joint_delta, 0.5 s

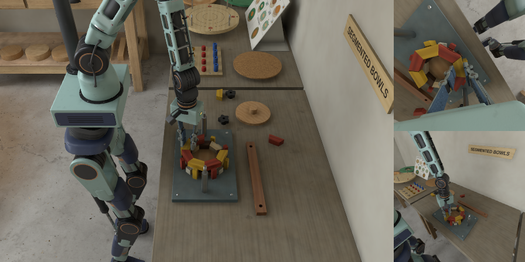R joints -4 29 -24 139 40 18 57, 328 -94 89, 0 0 -100, -92 39 0, 25. Torso joints 440. Base. Camera 367 -1033 1042, -1 72 -69, 100 0 0

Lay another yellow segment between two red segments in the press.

R503501503500502498498516 B500500500
